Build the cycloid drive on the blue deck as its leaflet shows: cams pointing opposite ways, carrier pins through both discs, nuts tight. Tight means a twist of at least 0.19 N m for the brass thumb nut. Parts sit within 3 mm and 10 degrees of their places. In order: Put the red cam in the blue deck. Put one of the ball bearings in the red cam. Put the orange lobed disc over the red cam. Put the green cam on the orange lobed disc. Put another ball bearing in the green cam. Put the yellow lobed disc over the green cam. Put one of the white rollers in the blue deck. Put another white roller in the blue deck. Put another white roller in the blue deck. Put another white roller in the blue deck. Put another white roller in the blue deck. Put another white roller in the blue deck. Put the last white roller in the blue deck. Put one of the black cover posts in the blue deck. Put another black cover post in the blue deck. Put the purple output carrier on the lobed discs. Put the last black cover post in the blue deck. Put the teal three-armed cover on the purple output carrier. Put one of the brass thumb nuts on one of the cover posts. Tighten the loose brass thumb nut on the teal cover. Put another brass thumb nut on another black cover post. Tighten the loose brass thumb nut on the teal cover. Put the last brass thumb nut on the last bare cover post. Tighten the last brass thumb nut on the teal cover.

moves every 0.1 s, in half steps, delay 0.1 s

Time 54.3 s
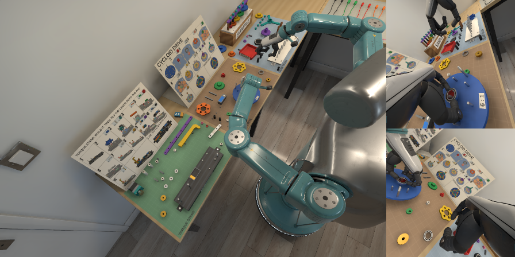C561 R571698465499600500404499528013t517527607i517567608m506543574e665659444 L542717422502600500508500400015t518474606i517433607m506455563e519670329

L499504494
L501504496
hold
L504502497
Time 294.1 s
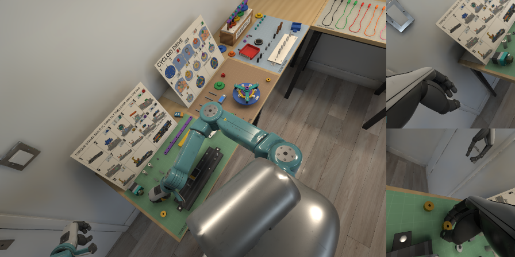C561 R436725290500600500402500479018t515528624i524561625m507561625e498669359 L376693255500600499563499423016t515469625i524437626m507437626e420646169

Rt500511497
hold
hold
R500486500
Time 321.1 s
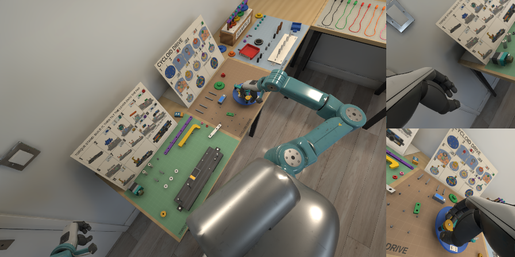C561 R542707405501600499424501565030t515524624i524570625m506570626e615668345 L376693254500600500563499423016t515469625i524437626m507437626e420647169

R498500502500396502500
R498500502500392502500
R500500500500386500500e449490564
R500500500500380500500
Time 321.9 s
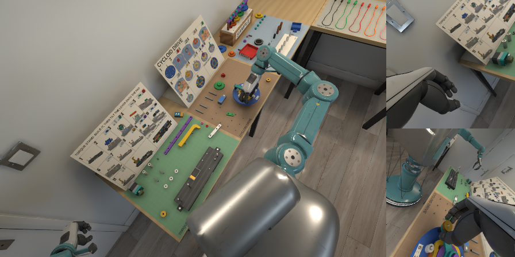C561 R542706405499600500443500417030t515524624i524570625m506570626e592659370 L376693255500600499563499423016t515469625i524437626m507437626e420647169

R500500498500408498500
R500502498500432498500
R502502500502444498500
R500502500502448498500
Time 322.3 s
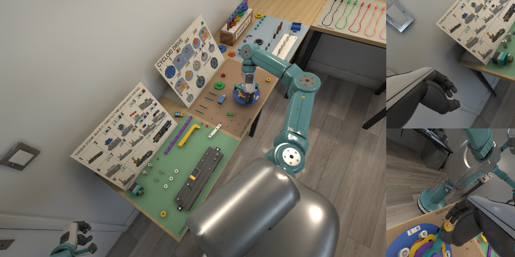C561 R542706405499600500496500400030t515524624i524570625m506570626e582657376 L376693255500600499563499423016t515469625i524437626m507437626e420647169

R498500500502448498500t500505500i500496500m500494500e475480512
R500500500500444498500
R502498500500452500500i500496500m500494499
R502500502500474500500t500499500i500496500m500494499
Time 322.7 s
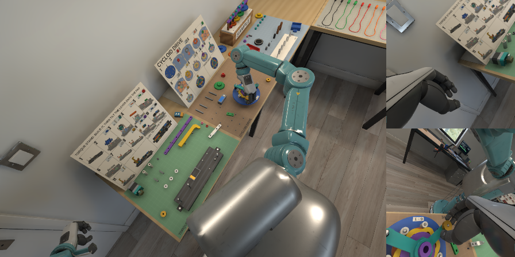C561 R542706405499600500533500406022t515527624i524566625m506564625e577651377 L376693254500600499563499423016t515469625i524437626m507437626e420646169

Ri500496500m500495500
Ri500496500m501500500
R500500500i500495500
Rt500502500i500499500m500498499
R500500500500502500500t500507499i499498499m500495499e498488500 Le498500500
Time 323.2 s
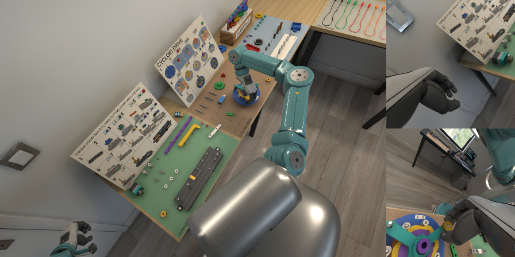C561 R542706405500600500537500407021t515526624i524562626m507563625e576651377 L376693255500600499563499423016t515469625i524437626m507437626e420646169

R500500500500522500500t501510498i499496498m499493498e506498497
R500500500500548500500
R500500500500580500500
R500500500500606500500m500495498
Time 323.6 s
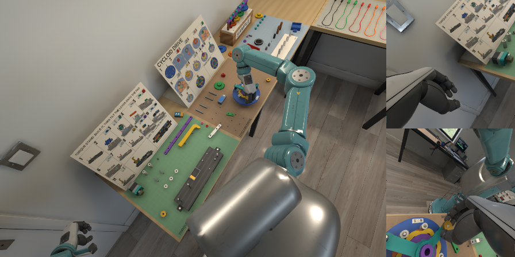C561 R542706405500600500505500400018t515528624i524562625m506561625e580653376 L375693255500600499563499423016t515469625i524437626m507437626e420647169

R500500500500620500500
R500500502500622500500
R502500502500624500500t501510498i499496499m500494498e585558443
R502500500500624500500t501511497i499495499m500493497
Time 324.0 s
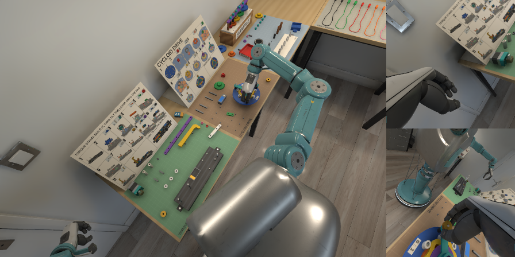C561 R542706405501600500426501433018t515529624i524562625m506561625e596664367 L376693255500600500563499423016t515469625i524437626m507437626e420647169

R502500500500624500500t501512497e574560425
R502502500500622502500t502511497
R502500500500620502500
R502500500502618500500e545522435
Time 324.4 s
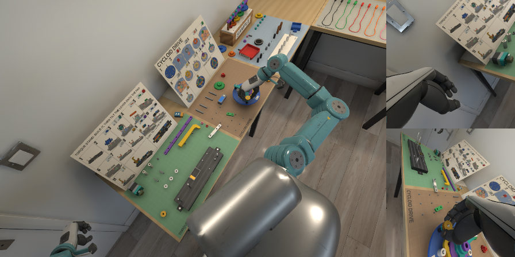C561 R542706405501600499401501515017t514530624i524562625m506562626e610673352 L376693255500600500563499423016t515469625i524437626m507437626e420647169

R502502500502614500500
R502500500502610500500e518504471
R502500498500608500500
R502502498500610500500e490490518
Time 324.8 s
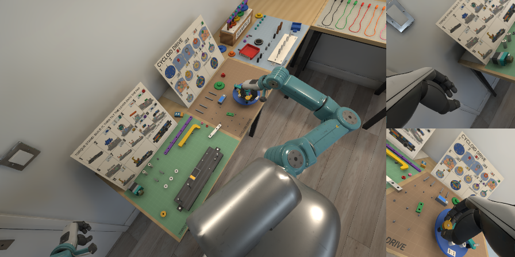C561 R542706405500600499442501582017t515530624i524562625m507562626e614674345 L376693255500600499563499423016t515469625i524437626m507437626e420647169

R500502498502614498500
R500500498502618498500e451474570
R500500500502612498500t501506499i499496499m500495498
R502500500502590498500t500501500i500499500m500499500
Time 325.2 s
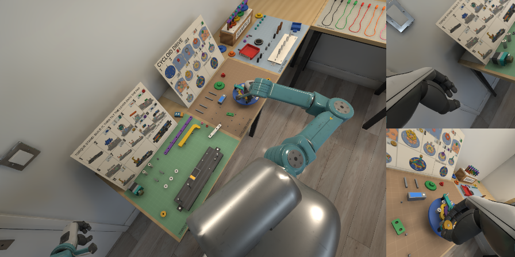C561 R542706406499600499521501598017t515529624i524562625m507562625e606669357 L376693255500600499563499423016t515469625i524437626m507437626e420647169

R502500498502554498500t500499500i500501500m500501500
R500500498500500498500i500502500m500502500
R500500500498448498500t500498500i500503500m500502500
R500500500498408498500t500498500i500503500m500503500e555540435
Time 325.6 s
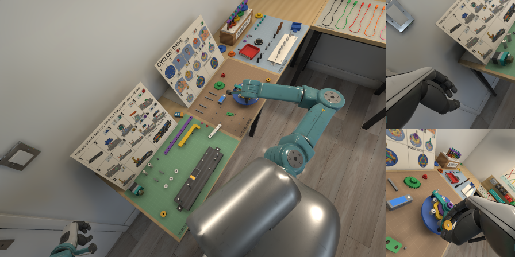C561 R542707405500600499527501596022t515528624i524564626m507564626e605668359 L376693255500600499563499422016t515469625i524437626m507437626e420647169

R500500498500386500500t500495500i500506500m500506500
R500502498502380502500t500497500i500504500
R502500500502384502500i500503500e541470450 Le500500498
R502500502500392502500t501500500m500502500e523446477
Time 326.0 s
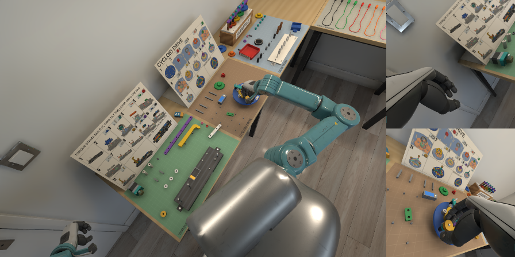C561 R542707405501600499447501585030t514524624i524569626m507569625e615670346 L376693255500600500563499423016t515469625i524437626m507437626e420647169

R500500502500398502500
R498500502500398502500e483498525
R500500502500396500500
R498498502500390500500m500499500
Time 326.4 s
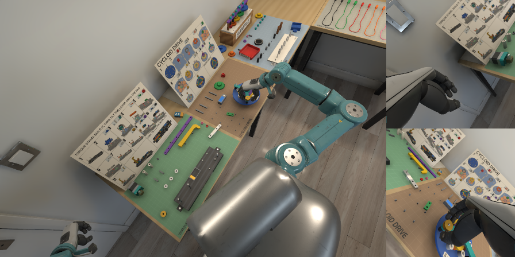C561 R542707405501600500404501527031t515524624i524570626m507570625e613666349 L376693255500600499563499423016t515469625i524437626m507437626e420647169

R498498500500384500500e443488569
R500500498500378500500 Le500492502
R500500500500376500500
R500500500500376500500
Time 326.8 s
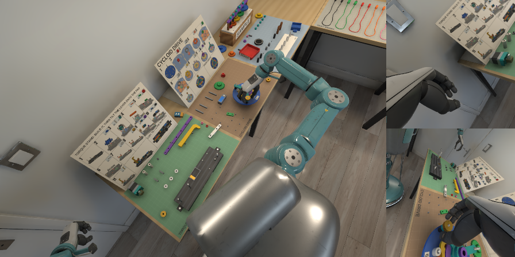C561 R542706406500600501417500444030t515524624i524570626m507569625e600662364 L376693255500600499563499423016t515469625i524437626m507437626e420646169

R500502500500376498500
R498502500500390498500
R500502498499420496500
R502500498499444496500
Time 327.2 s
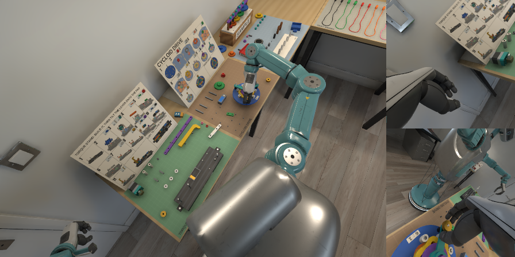C561 R542707405499600500478500402030t515524624i524570626m507569625e584657374 L375693255500600499563499423016t515469625i524437626m507437626e420646169

R500500500502454498500
R500502500502454498500
R500502500500454498500t500502500i500496500m500497500
R500500500500448500500t500505500i500494500m500495500
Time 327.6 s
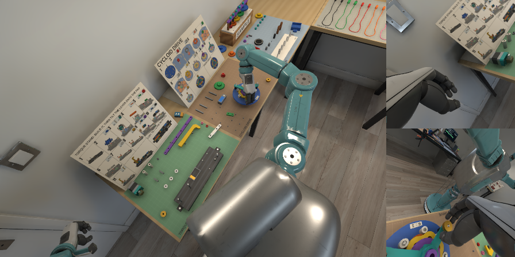C561 R542707405500600500512500401029t515524624i524569626m507569625e579655377 L376693255500600499563499423016t515469625i524437626m507437626e420646169

R500498500500448500500i500494500m500495500
R500498500500466500500t500504500i500494500m500495500e486468502 Le498500500
R502500500500486498500t500499500i500494500m500495500
Ri500498500m500495500
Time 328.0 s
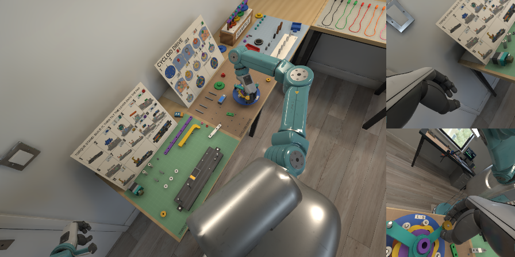C561 R542706405500600500537500407020t516527625i524562626m507563626e576650377 L376693255500600499563499423016t515469625i524437626m507437626e420646169

Rt500505499i499498499m500499499
Rt501511497i499497498m500498498
R498500502500514500500t501516496i499494498m500496497
R498500500500538500500m499494497e513516494
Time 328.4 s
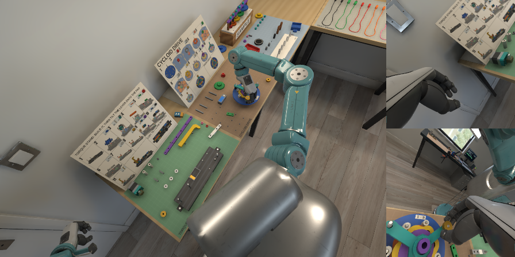C561 R542707405500600500534500406018t516529624i524561625m507563625e576650377 L376693255500600499563499423016t515469625i524437626m507437626e420646169

R500500498500568502500t501511498m499495498
R500500498500598502500t500508498i499496499
R500500500500616500500t501510498i499495499
R500500500500622500500t500509498i499496499m500496499
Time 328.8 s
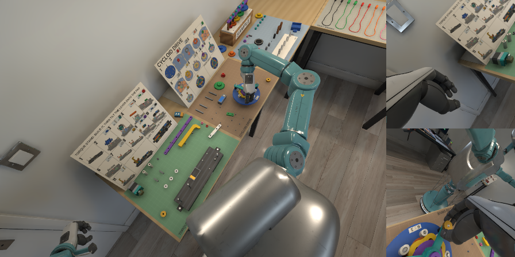C561 R542707405500600500471500404018t515529624i524561626m506562625e586657374 L376693255500600500563500422016t515469625i524437626m507437626e420647169

R500500500500622500500t501510497i499495498m500495498
R500500500500622500500
R500502500500624500500
R500500500500624500500t501512497i499494498m500494498
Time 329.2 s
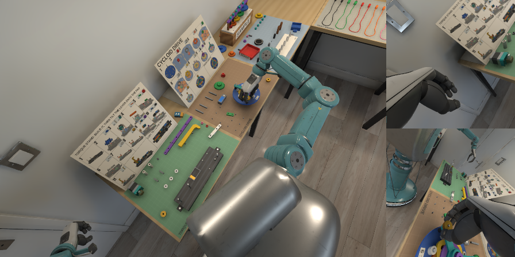C561 R542707405501600501407501463017t515529624i524561625m506563625e602669361 L376693255500600500563499423016t515469625i524437626m507437626e420647169

R502500502500622502500
R502500502500618502500e549522432
R502500500500616502500m500493497
R500502500500612500500i498493498e521502467
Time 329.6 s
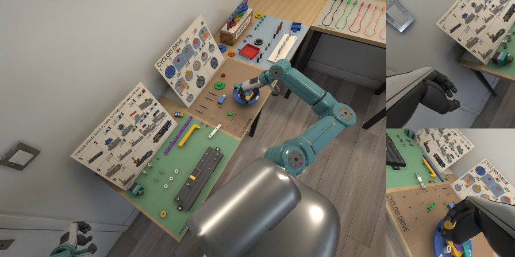C561 R542707405501600500412501547017t516530624i525561625m506563625e613674347 L376693254500600500563499423016t515469625i524437626m507437626e420647169

R500502500500608500500
R502502500500608500500e494492511
R502502500500612500500
R502502500498616500500e458480561
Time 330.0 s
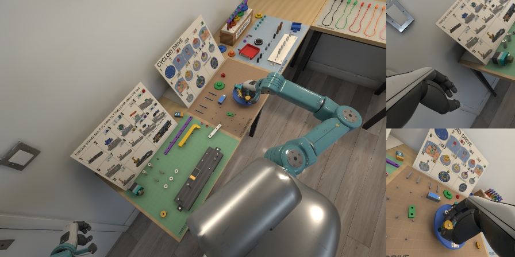C561 R542707405500600500471500596017t516530624i524562625m506563625e613672348 L376693255500600499563499423016t515469625i524437626m507437626e420647169

R502502500500618500500t501509498i499494499m500494498
R502500500500602498500t500503499i499498499m500498499
R502500500500574498500t500499500i500501500m500501500
R502500500500520498500
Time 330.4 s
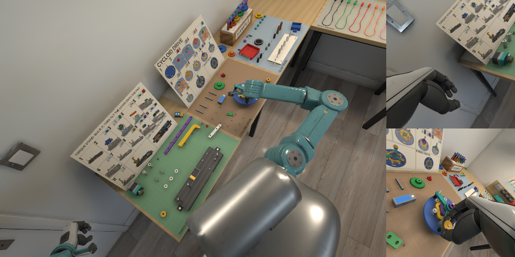C561 R542707406500600500541500591019t516529624i524562626m507564625e602666362 L375693255500600499563499423016t515469625i524437626m507437626e420647169

R502500500500468498500t500499500i500502500m500502500e523520477
R502502498498422500500t500498500i500502500m500503500
R500502498498394500500t500496500i500505500m500505500
R500502498500384500500i500506500
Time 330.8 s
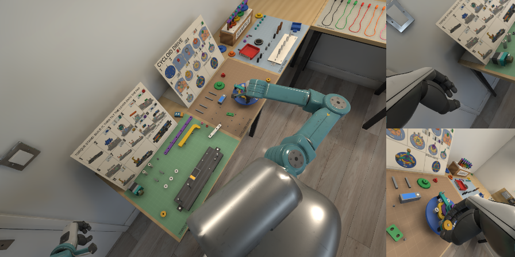C561 R542707405501600499497501600025t516526624i524565626m507567625e610670353 L376693255500600500563499422016t515469625i524437626m507437626e420646169

R500502500500386502500t500498500i499506500e542496443
R500500502500390502500i499503500
R500498502500394502500i499500500
R498500502501396504500i500499500m500502501e493506509
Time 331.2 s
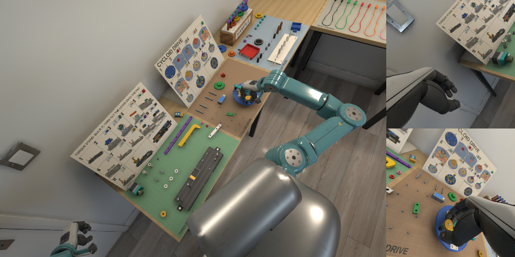C561 R542707405502600499426502567030t516524624i523571626m506568625e615669345 L376693255500600500563499423016t515469625i524437626m507437626e420647169

R498500502501394504500
R500500502500388502500
R500500502500384500500e451482566
R498498500500380500500
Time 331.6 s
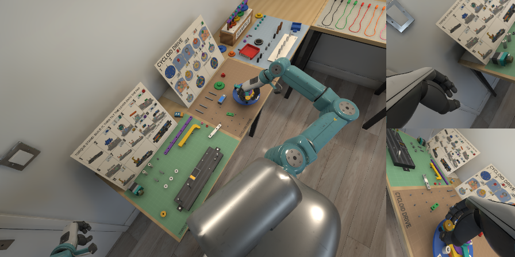C561 R542707405501600500400501494030t516524624i524570626m506570625e608668355 L376693255500600499563499423016t515469625i524437626m507437626e420647169

R498498500500376500500
R498500500500376500500
R500500500500376500500
R500500500500380500500
